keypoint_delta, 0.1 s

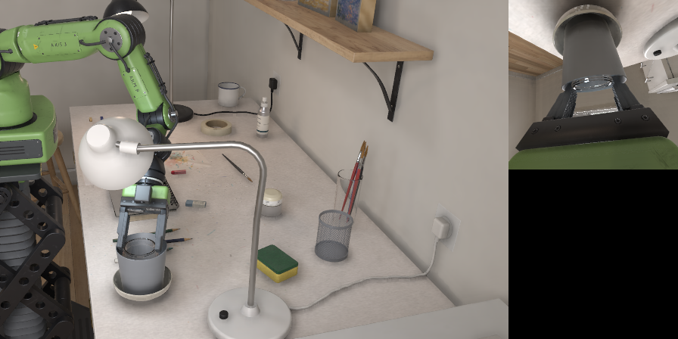R -195 649 963, -2 67 -74, 100 0 -3, 66. Camera 764, 3 43 90, 100 -6 0

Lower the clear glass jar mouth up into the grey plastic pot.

R500500499484502502514503501
